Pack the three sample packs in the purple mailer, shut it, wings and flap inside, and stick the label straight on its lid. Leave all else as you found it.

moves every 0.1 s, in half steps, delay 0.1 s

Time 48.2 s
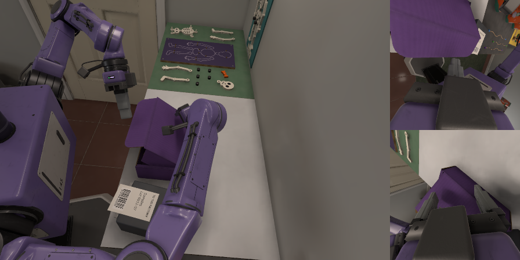C551 R501643370479582553552555434090e486607257 L459627361520578441495441419000e390597450

R492520496 L538554494
L538546494
R496508496 L540540494
R498514498 L530542496
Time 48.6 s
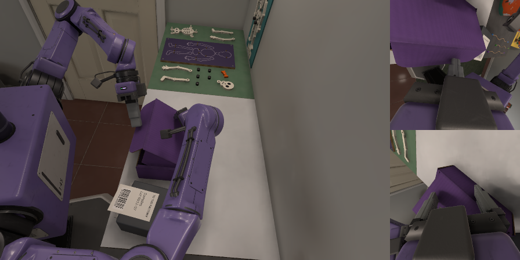C551 R500646370479582553551555434090e486609256 L465635361520578441494441419000e395597450

R498522498 L514546497
R498528498 L500552498
R496530498 L492552498
R494532498 L490540497
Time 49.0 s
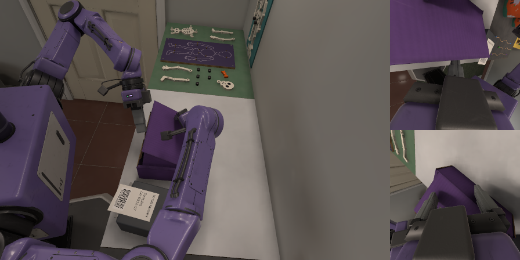C551 R501648370480582553552555435091e486610256 L467641361520578441494441419000e397598450

R494530498 L490522497
hold
hold
hold
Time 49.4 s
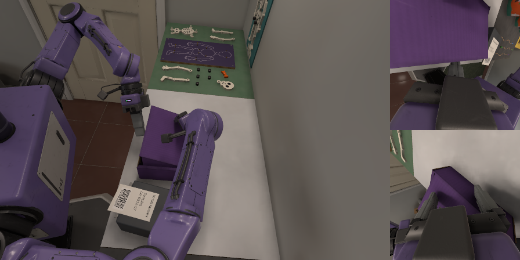C551 R501650370480582553552555435091e487611256 L466645361520578441494441419000e396600450

hold
hold
R498518498498498500500 L476480497
R500526498498496500500 L460460500500502500500e455534516
R500536498 L477438509500510496500e465528512
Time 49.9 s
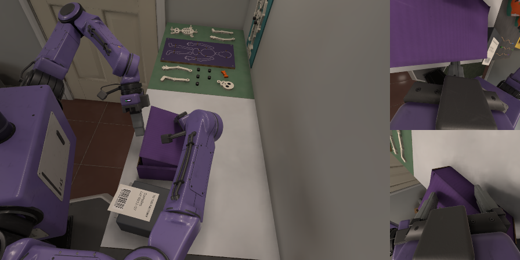C551 R501650370479582554552556435091e487611256 L465645361520578441494441419000e396600451

R500540498 L509432517500518494500
R500536496 L527448516500518496500
R500522496 L524468509
R502482496
